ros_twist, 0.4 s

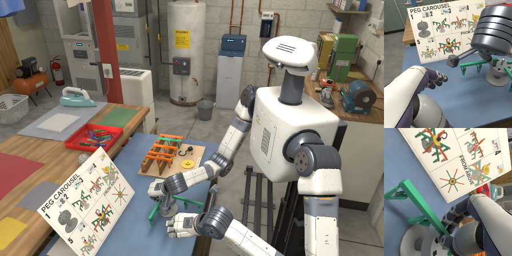R 502 -124 130, -22 -41 -89, 88 -48 1, 5, tips 15 37 124, 24 57 125, 7 57 125, -10 42 56, -22 42 51. L 428 122 228, -18 -47 -87, -93 36 1, 96, tips 15 12 123, 21 -106 124, 4 -106 125, -13 -107 122, -28 -104 102. Base. Camera 559 777 1016, -18 -84 -51, -98 21 1

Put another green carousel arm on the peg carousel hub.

right_twist: {linear: {x: -0.003, y: 0.001, z: -0.019}, angular: {x: -0.01, y: -0.01, z: 0.00}}
right_gripper: {position: 0.000}
right_thumb: {thumb_x: 0.000, thumb_y: 0.000, thumb_z: 0.000}
right_index: {index_x: 0.000, index_y: 0.000, index_z: 0.000}
right_middle: {middle_x: 0.000, middle_y: 0.000, middle_z: 0.000}
right_ring: {ring_x: 0.000, ring_y: 0.000, ring_z: 0.000}
right_little: {little_x: 0.000, little_y: 0.000, little_z: 0.000}
left_twist: {linear: {x: 0.000, y: 0.000, z: 0.000}, angular: {x: 0.00, y: 0.00, z: 0.00}}
left_gripper: {position: 0.096}
left_thumb: {thumb_x: 0.000, thumb_y: 0.000, thumb_z: 0.000}
left_index: {index_x: 0.000, index_y: 0.000, index_z: 0.000}
left_middle: {middle_x: 0.000, middle_y: 0.000, middle_z: 0.000}
left_ring: {ring_x: 0.000, ring_y: 0.000, ring_z: 0.000}
left_little: {little_x: 0.000, little_y: 0.000, little_z: 0.000}
cmd_vel: {linear: {x: 0.000, y: 0.000}, angular: {z: 0.000}}
